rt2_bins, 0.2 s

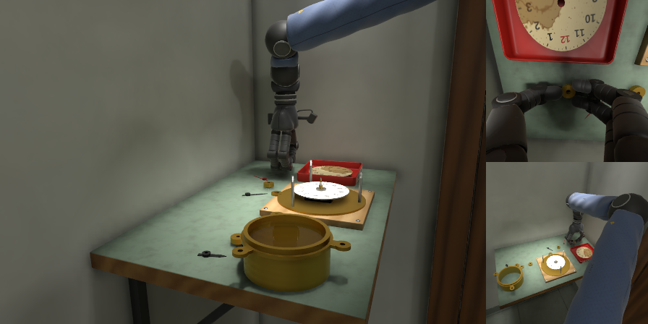R 943 -59 19, 0 0 -100, -72 70 0, 14, tips 0 -19 158, 15 17 160, -15 18 160. Base. Camera 41 374 279, 92 -31 -23, -33 -94 -3

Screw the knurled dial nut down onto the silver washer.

0 127 129 150 128 128 162 255 128 128 128 128 127 128 128 127 128 128 128 128
